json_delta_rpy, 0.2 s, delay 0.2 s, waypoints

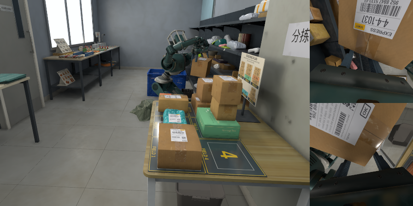R 368 -227 1028, -5 -6 -100, 78 -63 0, 68. L 409 5 1027, 35 12 -93, -92 -12 -37, 44. Base. Camera 1212 -2235 1307, -52 79 -34, 83 56 3

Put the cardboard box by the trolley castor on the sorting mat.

{"right": {"position": {"x": -3.2, "y": 16.2, "z": 6.1}, "rotation": {"roll": 1.3, "pitch": -1.5, "yaw": 4.3}, "grip": 0.48}, "left": {"position": {"x": -3.0, "y": -14.7, "z": 4.7}, "rotation": {"roll": -2.1, "pitch": -0.4, "yaw": 2.6}}, "base": {"forward": -94.9, "left": -69.7, "turn_left": 10.4}}
